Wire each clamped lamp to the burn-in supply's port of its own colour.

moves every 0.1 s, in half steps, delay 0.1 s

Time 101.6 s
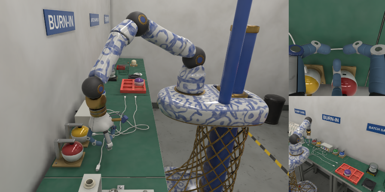C522 R465622414511599510451514414029t500478633i519511632m481511632e493511462

R502506472495464507500
R502508470494464508500
R498516467494464505500
R497528469495470504500
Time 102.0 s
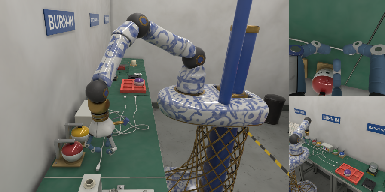C522 R465624407503600508480508402029t500478633i519511632m481511632e493512459

R495538472495476504500
R496536478497484505500
R497526486498490503500
R499514494
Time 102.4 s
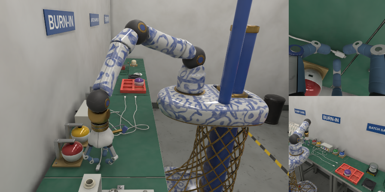C522 R464632401500600506496506400029t500478633i519511632m481511632e492518455

hold
R500498500500500500500
hold
R500500500
hold
R496502499
